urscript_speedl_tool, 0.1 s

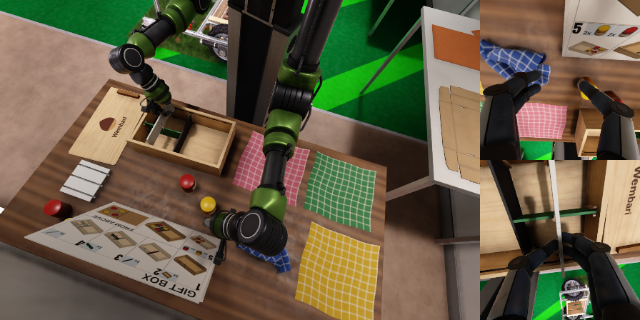R -244 696 504, -9 100 3, -95 -10 28, 0, tips 0 -8 144, 12 8 146, -12 8 146. L 8 659 70, 0 100 0, -94 0 34, 59, tips 0 39 145, 12 -37 146, -12 -37 146. Base. Camera 813, 6 91 41, 100 -7 0

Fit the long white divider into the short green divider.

speedl(in_tool([0.001, -0.005, 0.023, 0.00, 0.00, 0.00]), a=5) # right
rq_move(255) # right
set_thumb([0.000, 0.000, 0.000]) # right
set_index([0.000, 0.000, 0.000]) # right
set_middle([0.000, 0.000, 0.000]) # right
speedl(in_tool([0.000, 0.000, 0.000, 0.00, 0.00, 0.00]), a=5) # left
rq_move(135) # left
set_thumb([0.000, 0.000, 0.000]) # left
set_index([0.000, 0.000, 0.000]) # left
set_middle([0.000, 0.000, 0.000]) # left
set_base([0.000, 0.000, 0.00])
